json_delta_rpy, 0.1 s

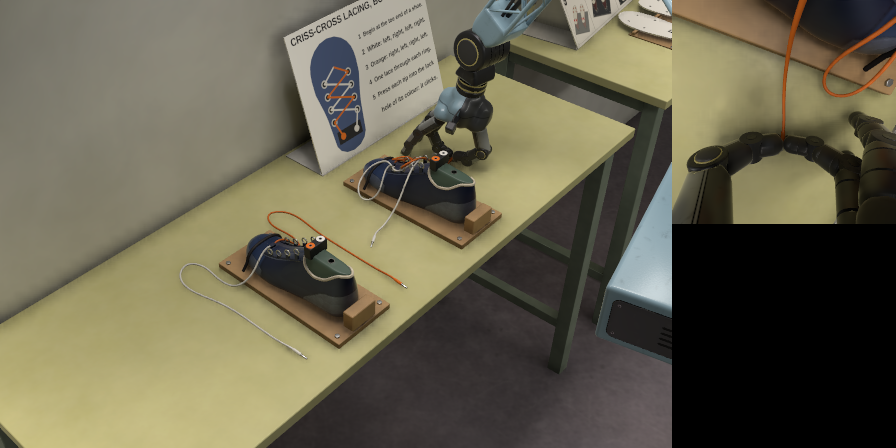R 657 -468 5, 15 1 -99, 99 4 16, 0, tips 0 -13 158, 30 93 177, 0 9 159, -30 93 177. Base. Camera 60 969 1087, 41 -66 -63, -86 -52 -2

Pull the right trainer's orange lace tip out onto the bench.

{"arm": {"grip": 0.05, "thumb": {"thumb_x": 0.0, "thumb_y": -3.2, "thumb_z": 0.1}, "index": {"index_x": 0.0, "index_y": 3.0, "index_z": -1.5}, "middle": {"middle_x": 0.0, "middle_y": 2.9, "middle_z": -0.1}, "ring": {"ring_x": 0.0, "ring_y": 5.1, "ring_z": -2.5}}}
